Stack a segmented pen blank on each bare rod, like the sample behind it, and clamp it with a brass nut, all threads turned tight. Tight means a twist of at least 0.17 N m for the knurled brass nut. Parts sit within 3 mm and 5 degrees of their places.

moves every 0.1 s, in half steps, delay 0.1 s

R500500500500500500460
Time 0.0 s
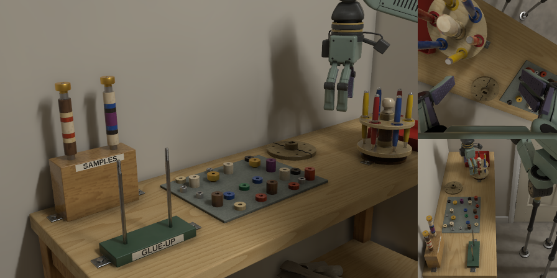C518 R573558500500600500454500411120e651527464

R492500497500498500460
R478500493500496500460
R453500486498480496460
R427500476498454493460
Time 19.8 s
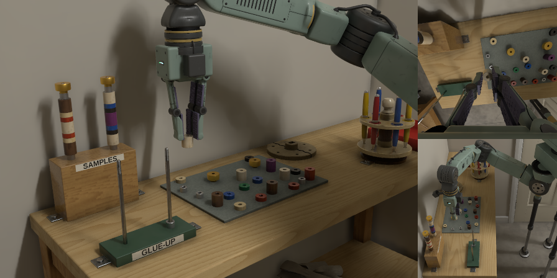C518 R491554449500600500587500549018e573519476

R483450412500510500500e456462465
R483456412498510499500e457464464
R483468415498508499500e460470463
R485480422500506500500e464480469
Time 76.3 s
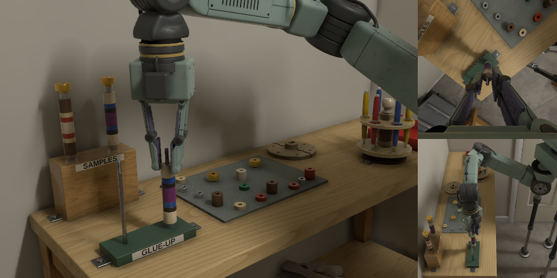C518 R485557417500600500599500488018e559514467

R500500500500500500506
hold
hold
hold
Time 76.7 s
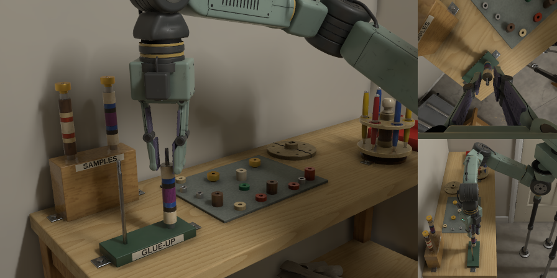C518 R485557417500600500599500488024e559514467

hold
R500488500
R500472500
R502450501500498500500
R502436507500494500500e503474487
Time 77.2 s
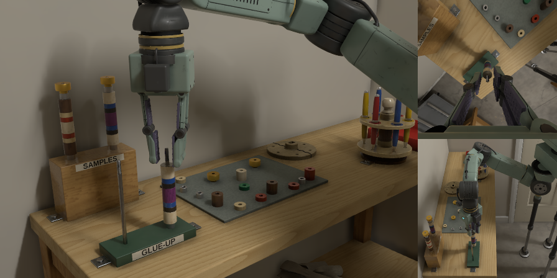C518 R485552418500600500599500488024e559512466

R509446525500486500500e512478494
R515472542501480498494
R521510560500478500500
R525542571500476500500
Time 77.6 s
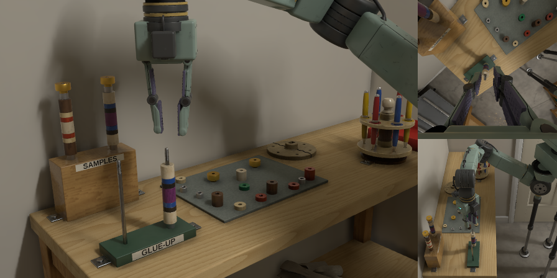C518 R487544424500600500600500499022e562509466

R525560571500476500500e543546542
R525570568501476498500e544544537
R523574561501476498500e542548533
R523576559500476500500e539552531
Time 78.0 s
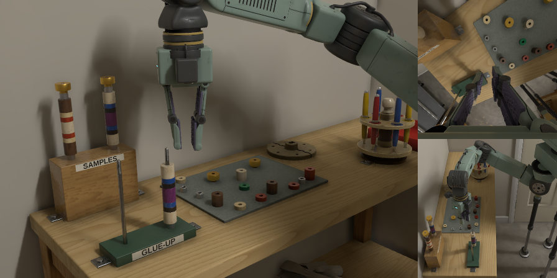C518 R493560440500600500598500519018e573522476

R519574550500480500500e536548526
R515568540500486500500e528542519
R510554523500492500500
R504534508
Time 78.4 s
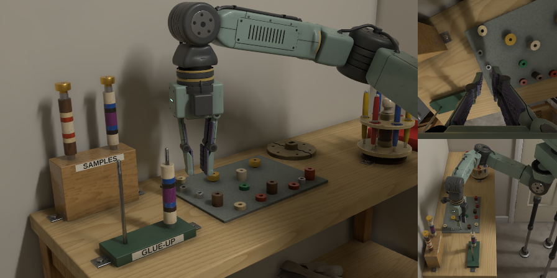C518 R496573449500600499595500530018e578529481

R500516503
R500504500
R500500500
hold
hold
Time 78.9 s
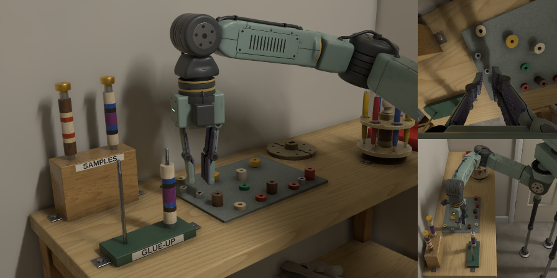C518 R496576450500600500595500531018e579532482

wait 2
R500506500
R499514502
R499526502
R500530500
R500528500
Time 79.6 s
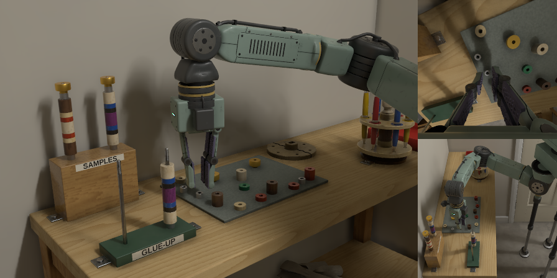C518 R496580450500600500595500531018e579535482

R500520500e502506501
R500510500e498498499
hold
hold
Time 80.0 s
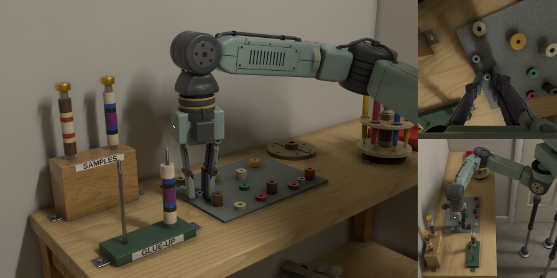C518 R496584450500600500595500531018e579536482

R500500500500500500481
hold
hold
hold
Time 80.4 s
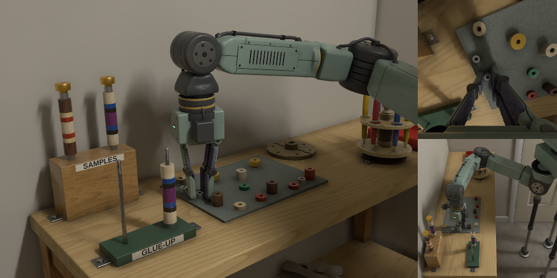C518 R496584450500600500595500531012e579536482

hold
hold
hold
hold
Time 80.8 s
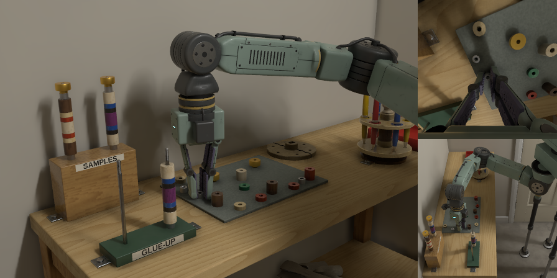C518 R496584450500600500595500531011e579536482

hold
hold
R500488500
R500470500
R498444499500498500500
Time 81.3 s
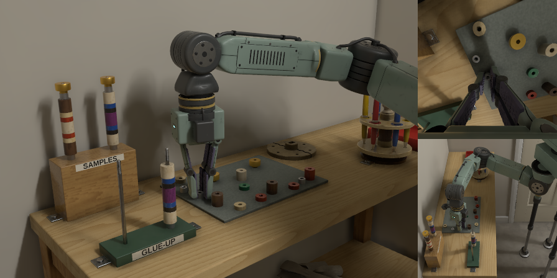C518 R496582450500600500595500531011e579535482

R498422493500494500500e493458489
R492410478500488500500e478450483
R487412459501480498500e466454478
R479420443500472500500e454460474
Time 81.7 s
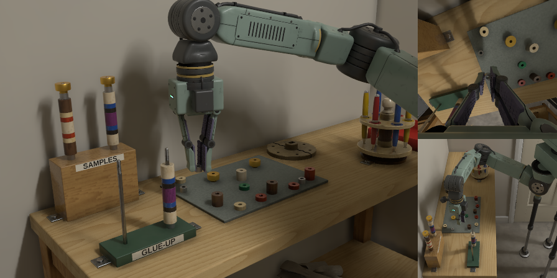C518 R495565447500600500593500537011e575525479

R475426432500468500500e448462469
R473434428500468500500e443466465
R471438424500468500500e441466461
R471452421500472500500e443472460
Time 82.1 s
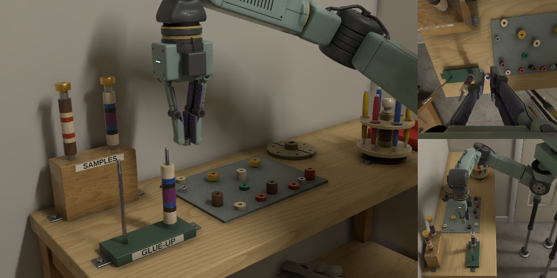C518 R491551434500600500584500555011e567519473

R473470425500478500500e447482464
R481494447500486500500e465494477
R489510469
R496516489
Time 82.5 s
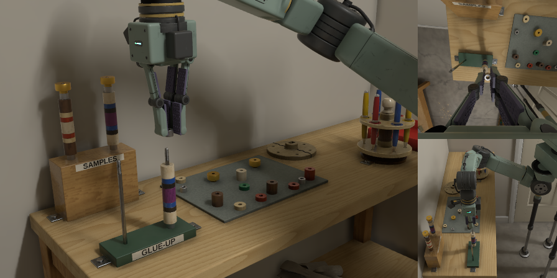C518 R486544419500600501573499568011e556515465

R498512499
R500506500
hold
hold
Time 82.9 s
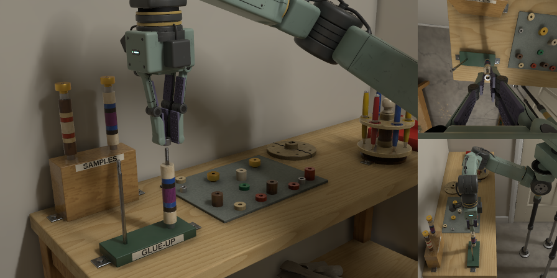C518 R485547417500600500573500568011e555516465

hold
R499506502
R499514502
R500522500
R500526500
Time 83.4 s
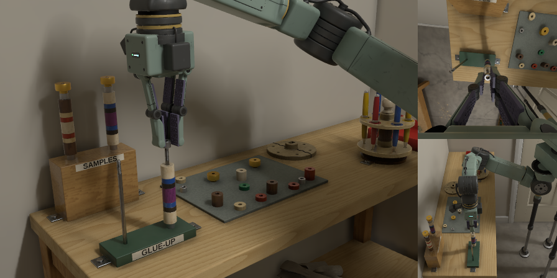C518 R485549417500600500573500568011e555518466

R500528500
R500526500e505510507
R500516500e505504504
Re503502502
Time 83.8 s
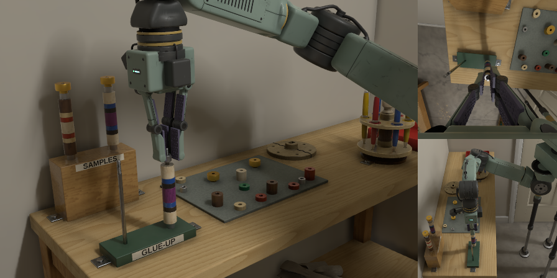C518 R485555417500600500573500568011e555520467

R500500500
hold
R500500500500500500510
R500500500500500500506
hold
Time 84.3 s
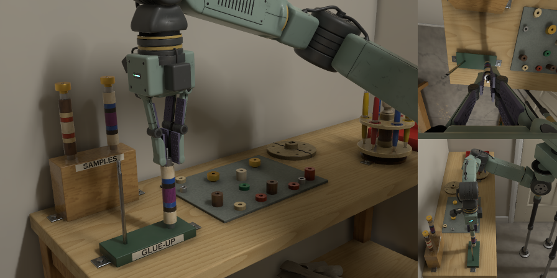C518 R485555417500600500573500568013e555520467

hold
hold
hold
R500488500500500500513
R502472501
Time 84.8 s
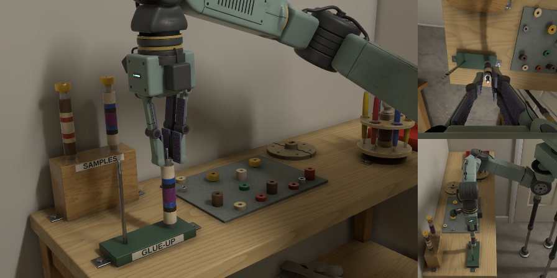C518 R485555417500600500573500568017e555520467

R503452505500496500500e502478491
R504442514500492500500e508476493
R513460536500484500500e521488506
R521492560500478500500e537506524
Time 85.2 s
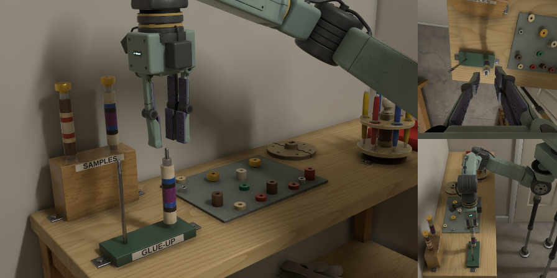C518 R485546419500600500571500570030e556516466

R528520578500472500500e560504534
R530536585500472500500e566512536
R532546586500472500500e563526537
R531552583500472500500e565518531
